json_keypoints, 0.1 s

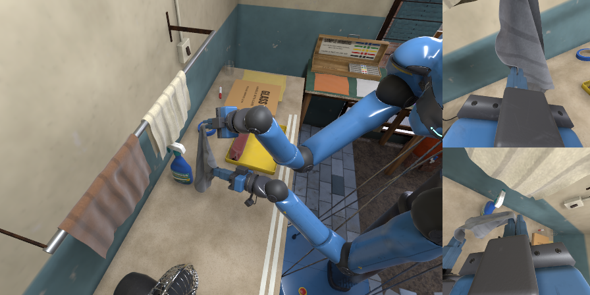R 654 -31 1300, 76 -34 -55, 23 -65 72, 6. L 604 46 1144, 95 -25 -19, -31 -83 -47, 2. Base. Camera 456 525 1845, 18 -64 -75, -97 -25 -1
{"right": {"points": [561.8, 9.3, 1366.2, 650.5, -22.8, 1290.8, 656.6, -39.9, 1309.9]}, "left": {"points": [489.6, 75.4, 1167.1, 600.2, 36.8, 1139.0, 607.0, 54.9, 1149.2]}, "base": [0.0, 0.0, 0.000]}

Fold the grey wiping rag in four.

{"right": {"points": [560.4, -5.5, 1359.7, 652.2, -30.2, 1285.9, 658.3, -42.7, 1300.3]}, "left": {"points": [486.1, 81.8, 1186.8, 596.8, 50.9, 1150.9, 602.9, 66.3, 1162.1]}}
